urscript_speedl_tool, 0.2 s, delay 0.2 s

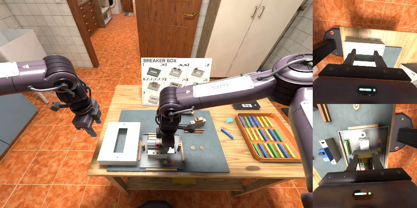R 46 566 267, 1 100 -1, -1 -1 -100, 42. L -256 477 298, 0 100 0, 2 0 100, 54. Base. Camera 651, 0 74 67, 100 0 0

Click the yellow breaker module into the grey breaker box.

speedl(in_tool([-0.003, -0.003, -0.002, 0.00, 0.00, 0.00]), a=5) # right
rq_move(180) # right
speedl(in_tool([0.000, 0.000, 0.000, 0.00, 0.00, 0.00]), a=5) # left
rq_move(130) # left
set_base([0.000, 0.000, 0.00])
